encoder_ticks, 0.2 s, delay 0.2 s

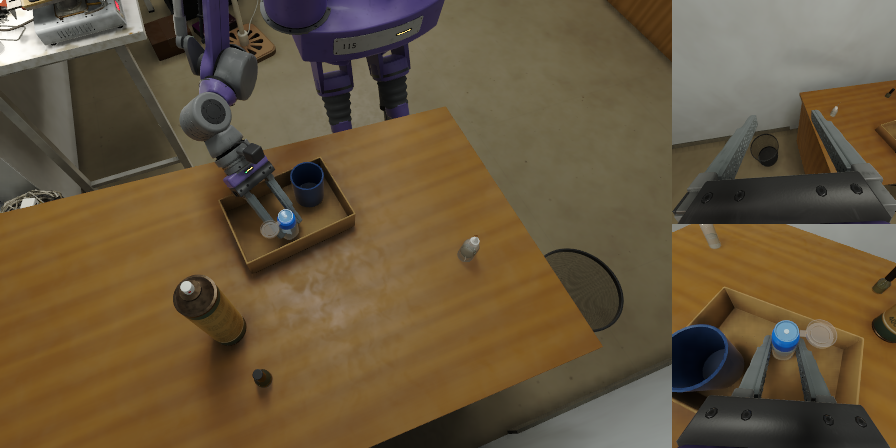R joints 38 37 156 51 66 104, 449 -369 33, 67 32 -67, 43 -90 0, 33. L joints 36 -41 86 62 48 112, 349 257 401, 87 -14 -47, -12 -99 6, 80. Torso joints 290. Camera 820 -400 733, -43 15 -89, 35 94 -1
2480,2470,3823,2630,2804,3231,33,2460,1583,3027,2754,2596,3322,80,290

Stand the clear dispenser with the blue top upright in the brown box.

2479,2475,3827,2630,2804,3231,23,2459,1583,3027,2754,2595,3322,80,290
